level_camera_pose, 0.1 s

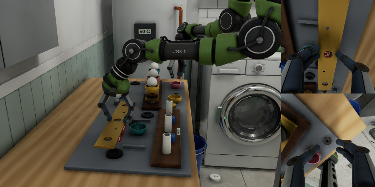R 187 405 1476, 0 100 0, 74 0 67, 40, tips 0 -29 145, 12 28 146, -12 28 146. L -84 384 867, 0 100 0, -99 0 14, 39, tips 0 28 145, 12 -28 147, -12 -28 147. Base. Camera 470, 0 33 94, 100 1 0
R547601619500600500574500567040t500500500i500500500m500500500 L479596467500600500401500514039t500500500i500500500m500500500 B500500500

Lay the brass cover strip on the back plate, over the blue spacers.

R547601619500600500574500567041 L492591467500600500401500514024t500484495i500512497m500512497
